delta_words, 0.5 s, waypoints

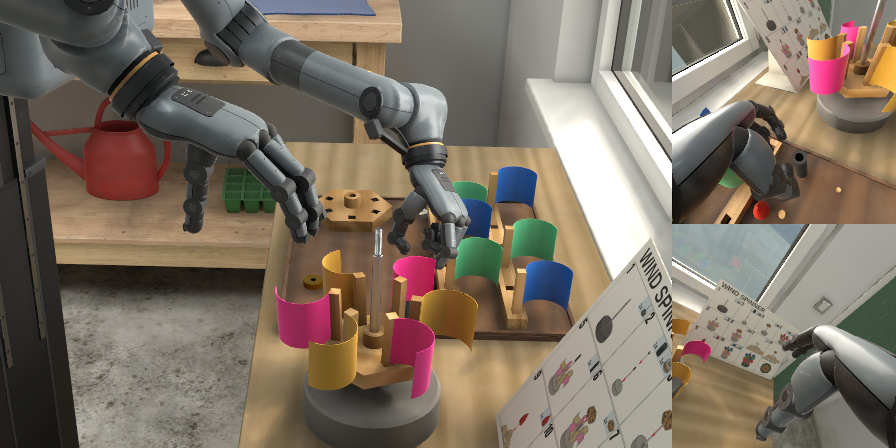R -69 433 832, 21 98 -7, 93 -22 -29, 96, tips 17 -13 122, 29 106 123, 6 107 125, -18 107 121. L 126 720 1258, -34 90 -26, -72 -7 69, 19, tips 18 -22 107, 26 -71 109, 6 -44 75, -13 -40 67. Base. Camera 812, 1 47 88, 100 -2 0

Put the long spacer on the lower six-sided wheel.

R left 1t500500500i500500500m500500500r500500500 L left 15 down 36 near 10 tipaway 0 close 13t500493500i499507500m500500500r500500500 B500500500
